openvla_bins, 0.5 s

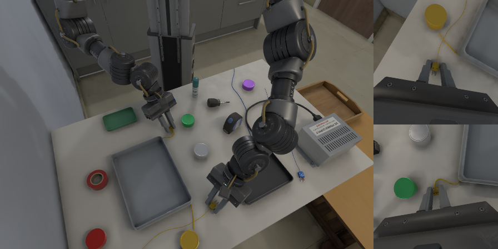R -62 11 813, 35 80 50, -71 57 -42, 15. L 79 236 650, -37 78 51, -67 -60 43, 24. Base. Camera 681, 0 -59 -81

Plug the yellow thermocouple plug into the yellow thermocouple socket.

128 128 128 128 128 128 0 128 128 128 128 128 128 1 128 128 128
